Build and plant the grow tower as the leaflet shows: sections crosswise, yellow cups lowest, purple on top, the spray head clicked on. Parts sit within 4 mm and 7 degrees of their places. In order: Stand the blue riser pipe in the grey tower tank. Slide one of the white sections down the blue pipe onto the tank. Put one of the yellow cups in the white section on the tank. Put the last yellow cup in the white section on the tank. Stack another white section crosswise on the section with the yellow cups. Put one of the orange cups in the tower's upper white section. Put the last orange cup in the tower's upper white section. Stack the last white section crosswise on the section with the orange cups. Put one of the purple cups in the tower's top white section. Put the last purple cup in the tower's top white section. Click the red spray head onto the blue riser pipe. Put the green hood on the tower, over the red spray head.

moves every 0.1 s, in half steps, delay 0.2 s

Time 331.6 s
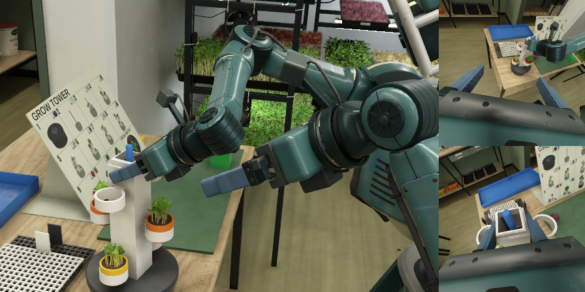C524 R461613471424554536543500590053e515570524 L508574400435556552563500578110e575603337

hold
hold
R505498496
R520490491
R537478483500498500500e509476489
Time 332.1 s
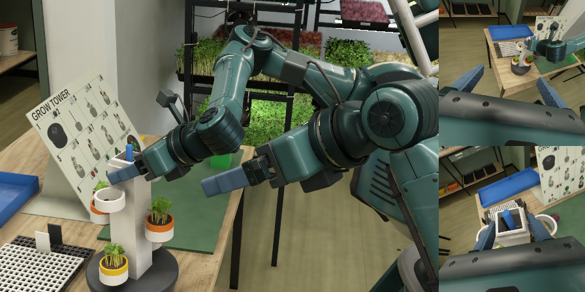C524 R461613471424554536543500590063e515570524 L508574400435556552563500578110e575603337

R551468475e519454481
R555466473500498500500e526442476
R552472473500496500500e528444477
R547484482500492500500e526452488
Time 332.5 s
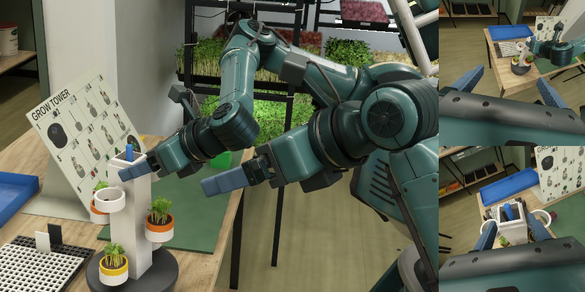C524 R470608467424554535542500591063e519562521 L508574400435556552563500578110e575603337

R540490497500490500500e522460507
R534494517499488497500e516470531
R533494542499484497500
R532496562500480500500
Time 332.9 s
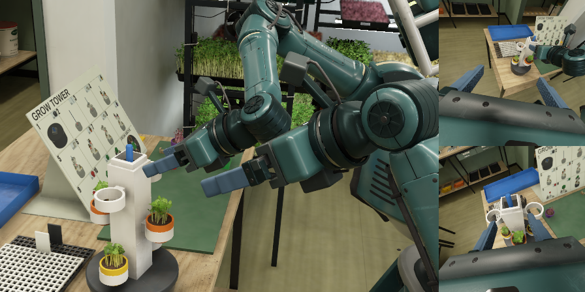C524 R479604464422554530536500593063e523554522 L508574400435556552563500578110e575603337

R524502574500478500500
R514514579501478498500
R503532582501476498500
R493550583498474499500
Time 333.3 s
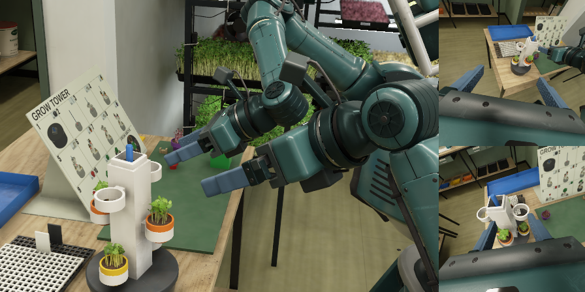C524 R484604477418554518522500598063e526553542 L508574400435556552563500578110e575603337

R485564580498472499500
R478568573501472498500
R474574569501474498500
R471576565500474500500
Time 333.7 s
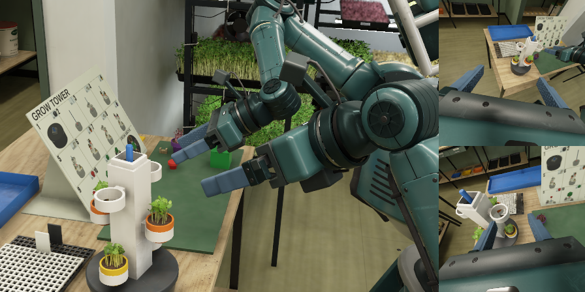C524 R482615494416555502503500600063e531563568 L508574400435556552563500578110e575603337

R469580561500474500500
R467580560500474500500e556582577
R466578559500476500500e558588566
R467578560500476500500e559580556
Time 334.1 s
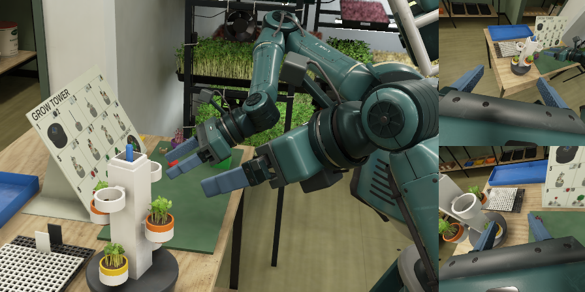C524 R476631508417555487484500599063e541579586 L508574400435556552563500578110e575603337

R468576558500476500500e553566540
R473568551500478500500e545550530
R475560543500482500500e531540519
R481548535500486500500e524532510
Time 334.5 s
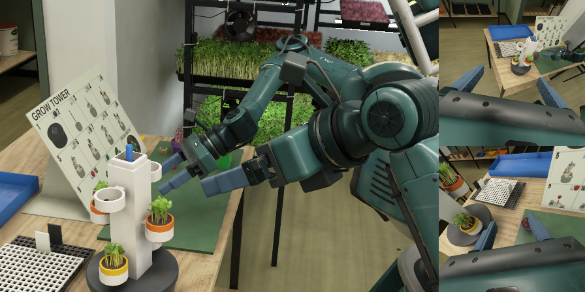C524 R469647520421555473468500595063e552593595 L508574400435556552563500578110e576603337

R486534527500490500500e515522507
R490524520500492500500e510516504
Re504512500
hold
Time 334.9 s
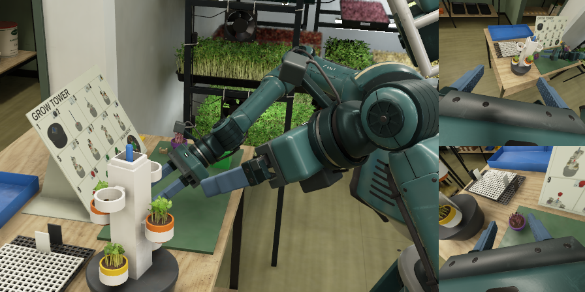C524 R465656527424555466459499591063e555598597 L508574400435556552563500578110e575603337

hold
hold
R492512495
R483526489e480524487
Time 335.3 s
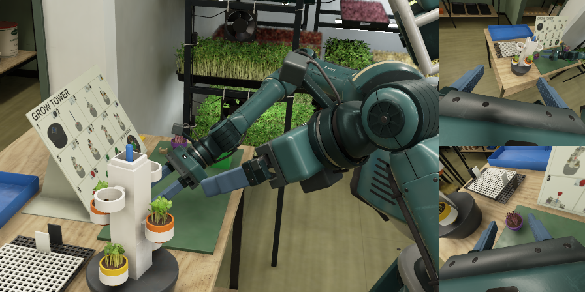C524 R465657528424555465458500591063e556599597 L508574400435556552563500578110e576602337

R475540487e478536486
R474546489e476540482
R474544489e478540482
R477536488e481538481
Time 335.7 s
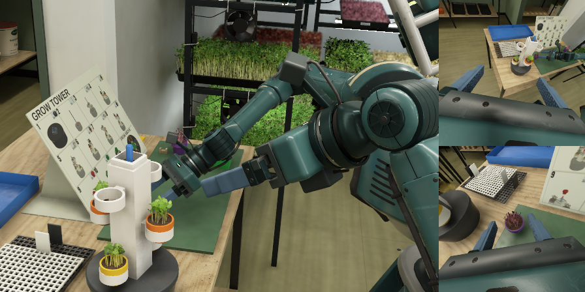C524 R460664525424555465458500591063e551605594 L508574400435556552563500578110e575603337

R485526490e490526489
R490518494e494520491
Re498512496
hold
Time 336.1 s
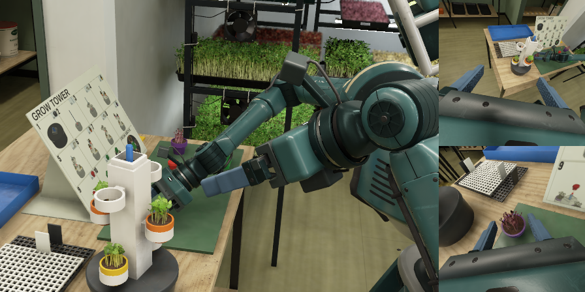C524 R457670523424555465458500591063e548611591 L508574400435556552563500578110e576603337

hold
R500500500500500500484
hold
hold
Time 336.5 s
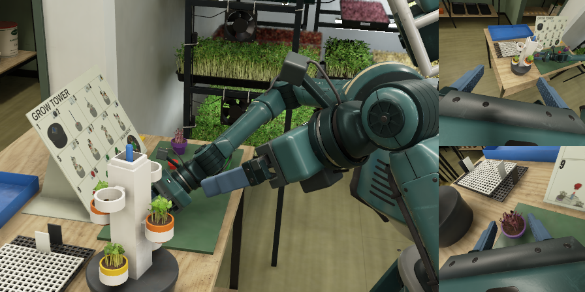C524 R456671523424555465458500591058e548612591 L508574400435556552563500578110e575603337

hold
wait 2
R500480500
R500458500e507486507
R499430497
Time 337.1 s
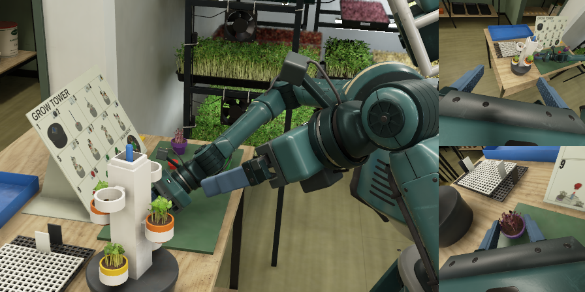C524 R456671523424555465458500591049e548611591 L508574400435556552563500578110e575603337

R503418492500498500500
R505404480500494500500
R508398472500492500500
R511396464500490500500
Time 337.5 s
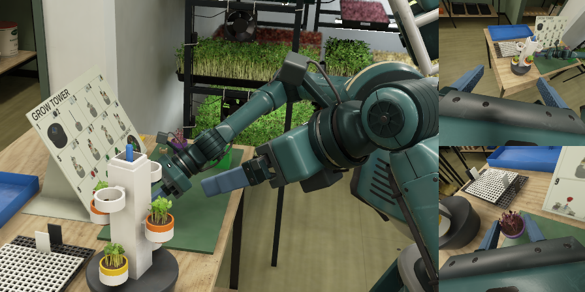C524 R457656522425555464457500590049e550605593 L508574400435556552563500578110e576602337

R511398460500490500500e491458499
R511398455500490500500e486458496
R512400454500488500500e486460492
R513402452500488500500e481460486
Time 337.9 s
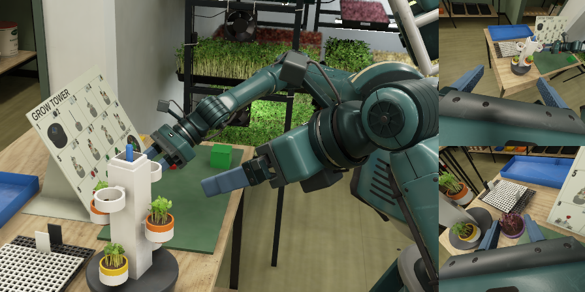C524 R459634514427555459451500587049e548596593 L508574400435556552563500578110e576602337

R516406448500488500500
R516406440498488499500
R518414433498488499500
R520430430500488500500
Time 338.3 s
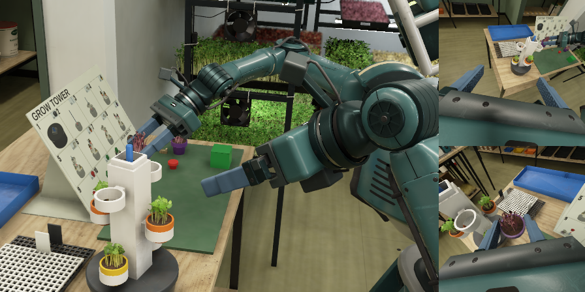C524 R462614504431555453443500582049e544588590 L508574400435556552563500578110e576602337

R521446428499490502500
R520466434499492502500e471470468
R516482444500492500500e475480472
R511500460500494500500e481494481
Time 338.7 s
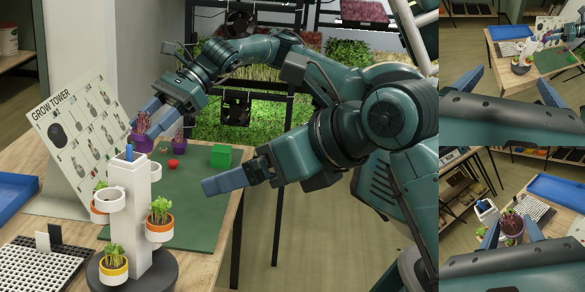C524 R467601489435555447437501578049e537582583 L508574400435556552563500578110e576602337

R506516475e487506490
R505524489e495508497
R502526497
hold
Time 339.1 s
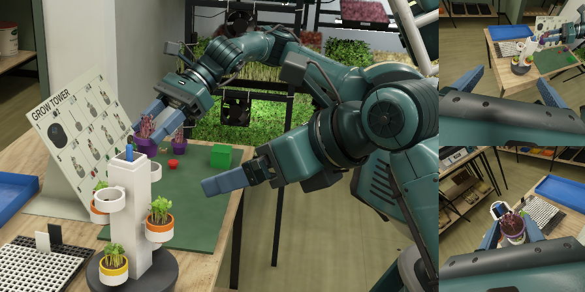C524 R469601482437555445435501576049e534582580 L508574400435556552563500578110e576602337

R499506502
hold
hold
hold
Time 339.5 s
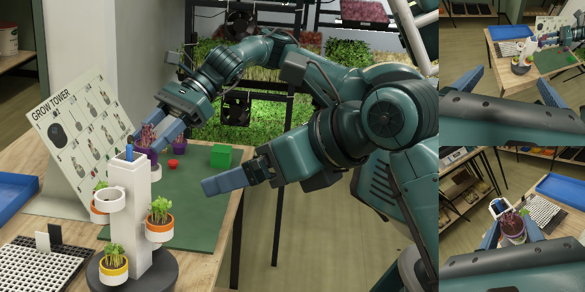C524 R469604482437555445435501576049e534583580 L508574400435556552563500578110e576602337

hold
R499500502
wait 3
R499510502
R499518502
R500526500
R501528498
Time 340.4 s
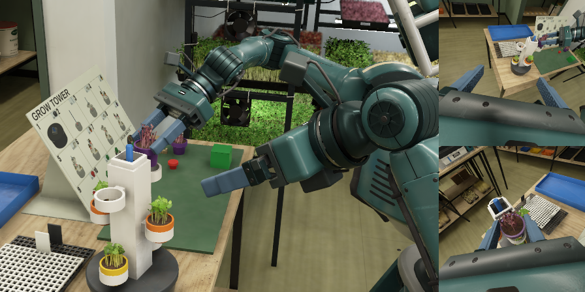C524 R469606482437555445435500576049e534584580 L508574400435556552563500578110e576603337

R500528500
R500526500
R500520500
R500514500
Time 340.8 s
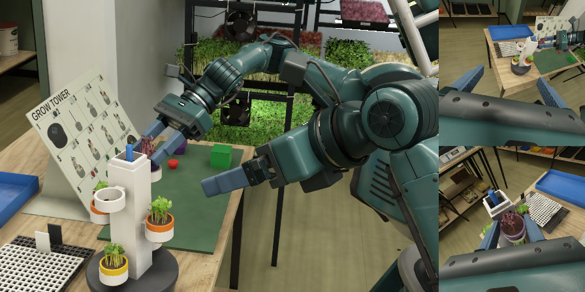C524 R469612482437555445435501576049e534587581 L508574400435556552563500578110e576603337

R500508500
hold
hold
R500500500501500498507
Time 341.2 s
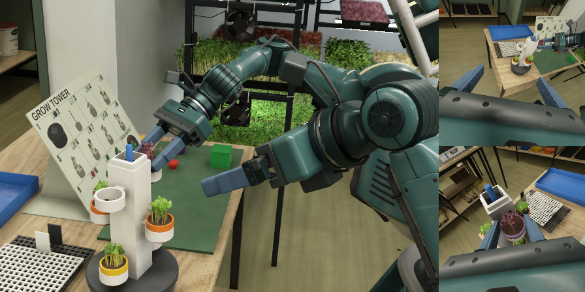C524 R469613482437555445435500576049e534588581 L508574400435556552563500578110e576602337

hold
hold
hold
R507494504
R518484516
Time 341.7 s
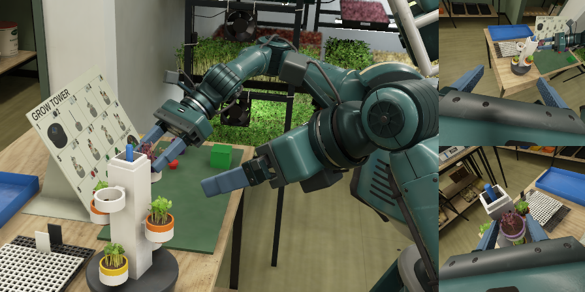C524 R469613482437556446435501576056e534588581 L508574400435556552563500578110e576603337

R529476530
R532476539500502500500
R527486552501506498500e544492535
R520500574503512495500e556496542
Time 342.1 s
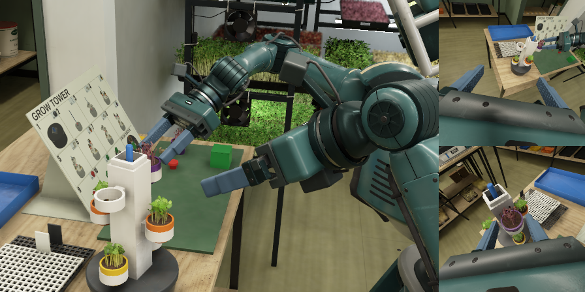C524 R474610487437556446435501576056e539587585 L508574400435556552563500578110e576603337

R513518596505516492508e566508546
R508530609506520490500e570514543
R504536611506522490500
R500538610508524491500
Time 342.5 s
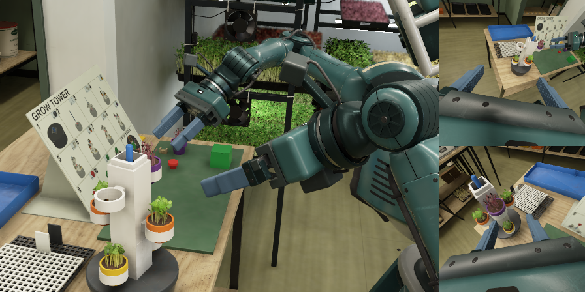C524 R477612506434560455444501583064e552588594 L508574400435556552563500578110e576603337

R498542612506524490500
R498542609506522490500
R500542610506522487500
R500540610506524487500
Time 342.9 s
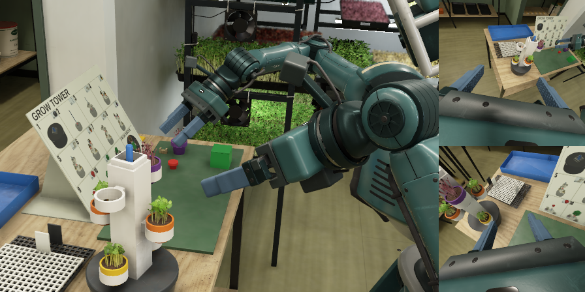C524 R476620529432566468458500591064e565592601 L508574400435556552563500578110e575603337

R498540612505524489500
R500540610505524489500
R500540610503524488500
R501540612503524488500
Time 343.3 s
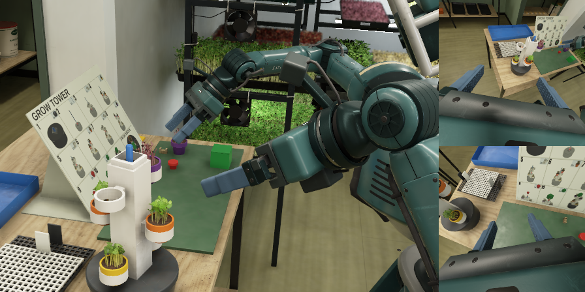C524 R476629552434573482474500596064e575594603 L508574400435556552563500578110e575603337

R502540610502522489500
R502540610502524489500
R501540609501524487500
R501540609501524487500
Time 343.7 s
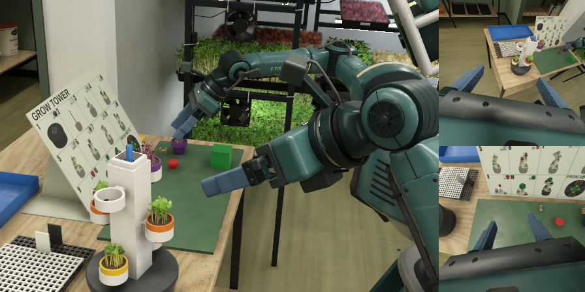C524 R476637575438578493490501600064e581595604 L508574400435556552563500578110e575603337

R501540609500522488500
R502540610500522488500
R502540610500524488500
R502540610500524488500
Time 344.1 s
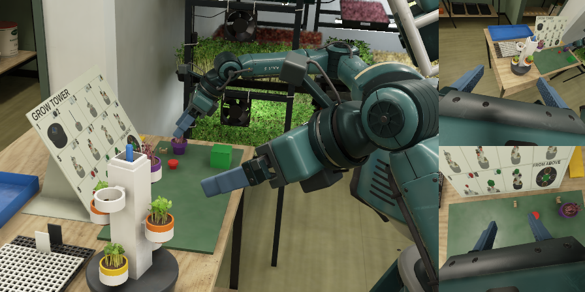C524 R476645597445584503506501600064e581596604 L508574400435556552563500578110e575603337

R503540605500524488500
R502538603497522489500
R502534591499520490500e464496494 Le498500499
R502528579498518492500
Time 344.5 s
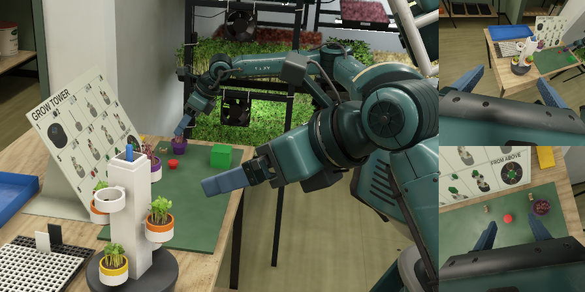C524 R477654619454588510523501597064e576597603 L508574400435556552563500578110e576603337

R500518564499514494500
R501518548499510494500
R500510531500506496500
R502506513501504498500
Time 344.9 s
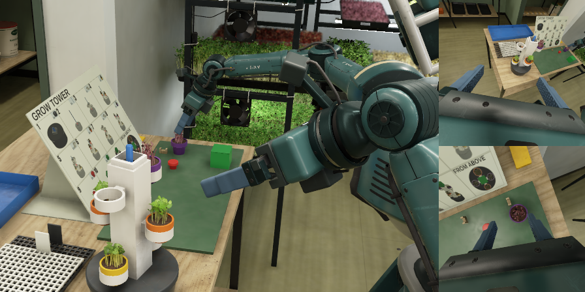C524 R477659633459590513533501594064e570596602 L508574400435556552563500578110e575603337

hold
R500500500
hold
R497506501
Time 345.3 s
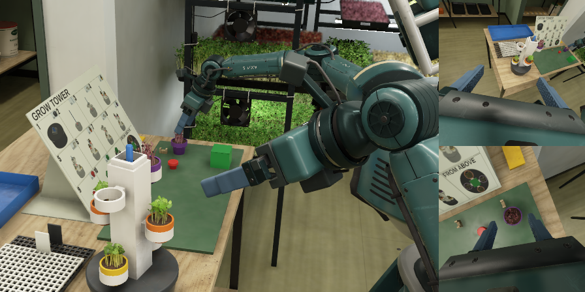C524 R477659635460591514535501594064e569596602 L508574400435556552563500578110e575603337

R494518501
R493530503
R492540502
R492540502
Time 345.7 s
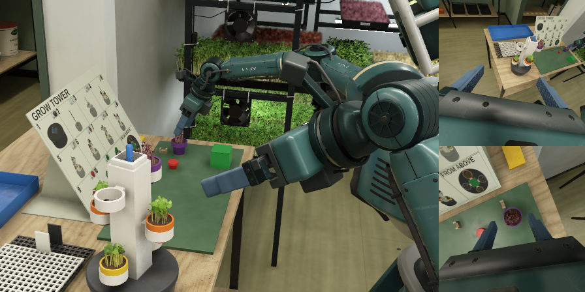C524 R476663635460591514535501594064e567597601 L508574400435556552563500578110e575603337

R492536502
R493528503
R494520501
R499512502
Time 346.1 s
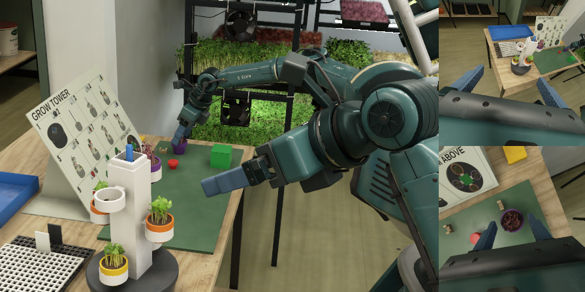C524 R474670635460591514535501594064e563599600 L508574400435556552563500578110e575603337

hold
hold
R500500500500500500483
hold
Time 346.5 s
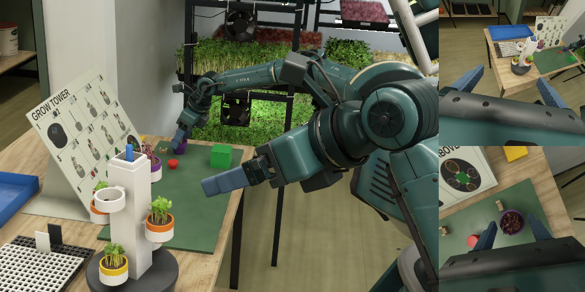C524 R474672636460591514535501594064e562600600 L508574400435556552563500578110e575603337

hold
hold
hold
hold
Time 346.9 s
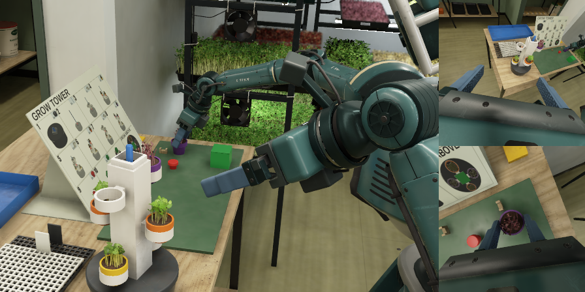C524 R474672636460591514535501594049e562600600 L508574400435556552563500578110e575603337

R500478500
R500458500
R500442496500498500500
R501440487500496500500
R503440462500492500500
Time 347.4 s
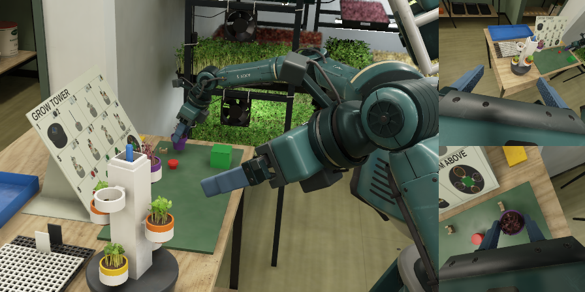C524 R474665635460591514534501594049e564598600 L508574400435556552563500578110e575603337

R505438435500486500500
R507444413500482500500
R509450399500478500500
R510456393500476500500
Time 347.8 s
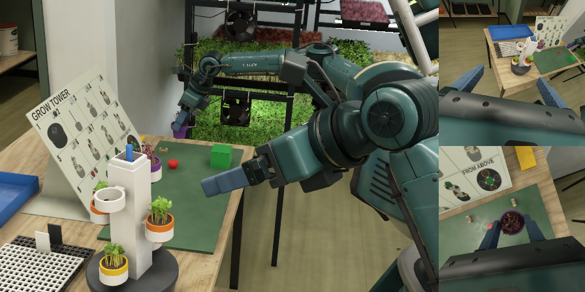C524 R475652623459591510526500597049e571596602 L508574400435556552563500578110e575603337

R511458391498476499500
R510460389498476499500
R510462386498476499500
R510464386498476499500
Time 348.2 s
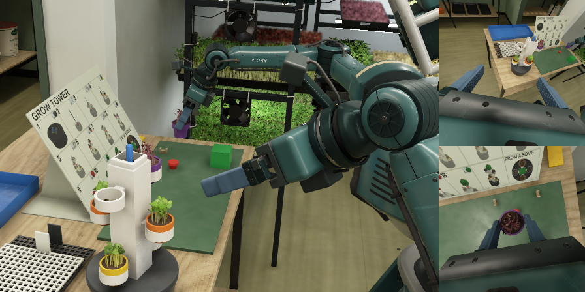C524 R478643601458591504509500600049e576595603 L508574400435556552563500578110e575603337

R509462388498476499500
R510462389500476500500
R510462389500474500500
R510462389498476499500e471484494 Le498500499
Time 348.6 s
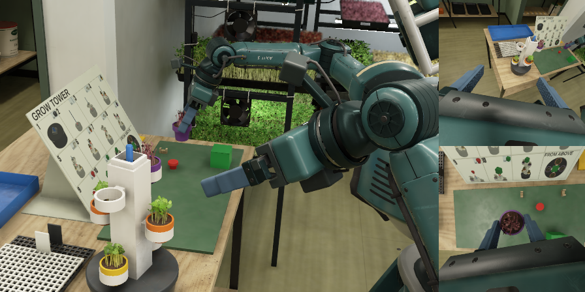C524 R480635578458591497492500600049e574594603 L508574400435556552563500578110e575603337

R510462389498476499500e463482491
R511462391500476500500e458482488
R512464390498476499500e455482486
R511462391498476499500e449472480
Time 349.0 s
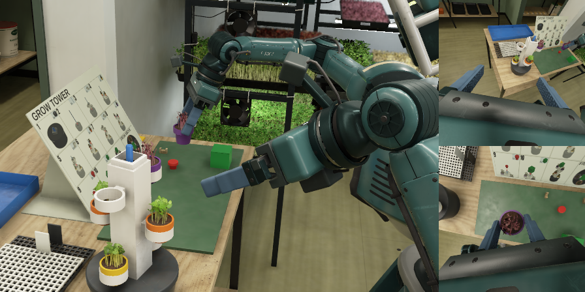C524 R483627555460591489475500597049e567591601 L508574400435556552563500578110e575603337

R512462390500476500500
R510462389500476500500
R510462389500476500500
R512460390498476499500
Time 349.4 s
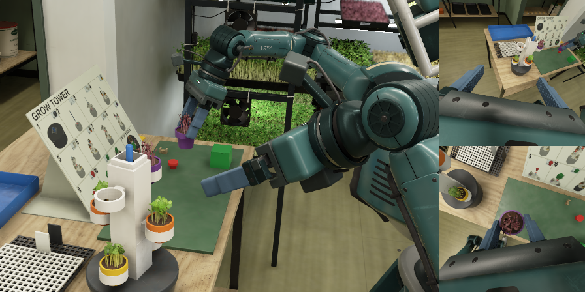C524 R485619532462591483459500591049e556585596 L508574400435556552563500578110e575603337

R512460390497476501500
R512462390499476502500
R511464391500476500500e438462440
R509462390500476500500e441460435
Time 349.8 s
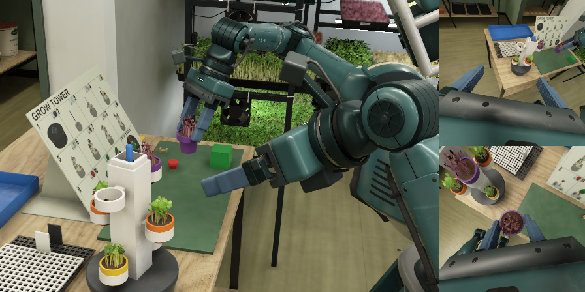C524 R488611509466591476444500583049e542579587 L508574400435556552563500578110e575603337

R508460389498476499500e444460427
R503464389498474499500
R498464390499474502500
R488466391499474502500
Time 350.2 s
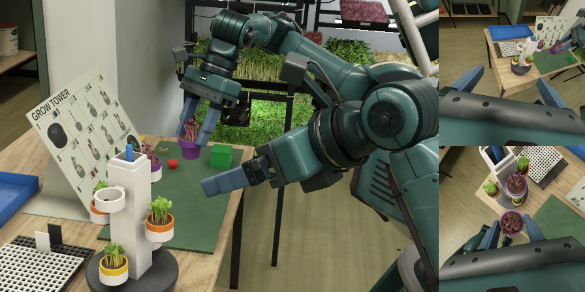C524 R490604486471591470430501571049e530571572 L508574400435556552563500578110e575603337

R476468391500474500500
R460476397500472500500
R446480405499472502500
R428488420499474502500
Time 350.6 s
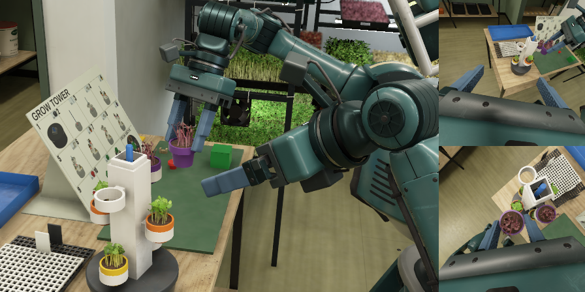C524 R486597463478591465417501556049e521567551 L508574400435556552563500578110e575603337

R416496434499476502500
R414500449499476502500
R418502465499478502500
R432504488499480502500
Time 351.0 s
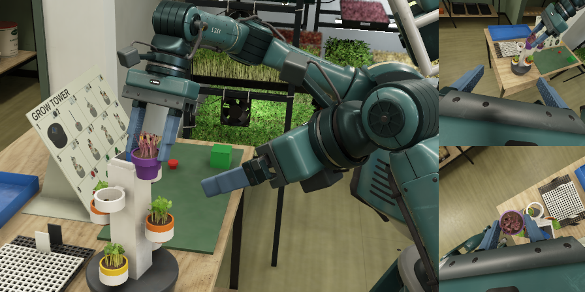C524 R470596448484591461408501540049e516569531 L508574400435556552563500578110e575603337

R448506508499484502500
R467512534500486500500
R482516548500488500500
R490526546500490500500
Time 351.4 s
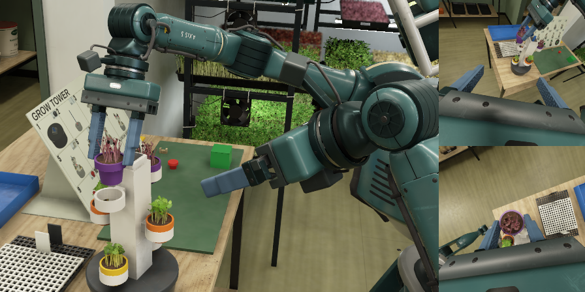C524 R460597449490591459404501528049e515572522 L508574400435556552563500578110e575603337

R494534532499494502500
R498536515
R499530506500500500500
R500518500
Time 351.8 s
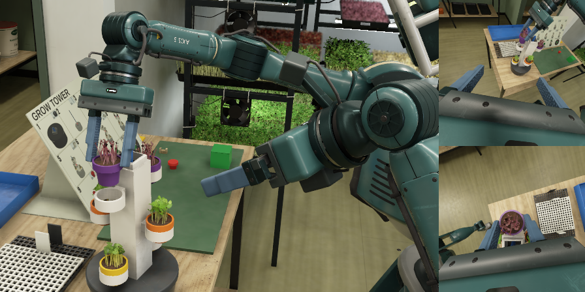C524 R458603456491590458403501523049e514576530 L508574400435556552563500578110e575603337

R500506500
hold
hold
R500508500
R501518498
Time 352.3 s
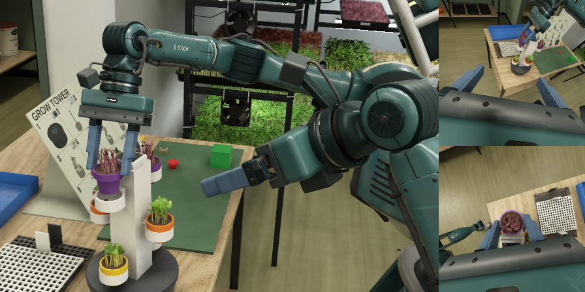C524 R458606456491590458403501523049e513577530 L508574400435556552563500578110e575603337

R501526498
R501528498500498500500
R501526498
R501524498
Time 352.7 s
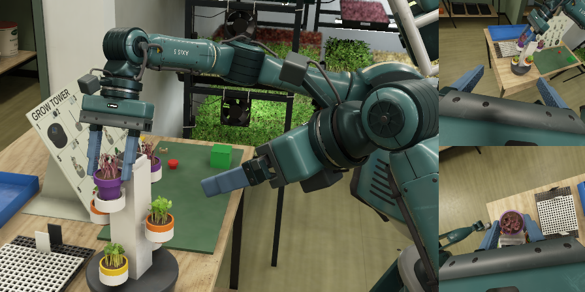C524 R458609455491590458403501523049e513580531 L508574400435556552563500578110e575603337

R500520500
R499514502
hold
R500502500
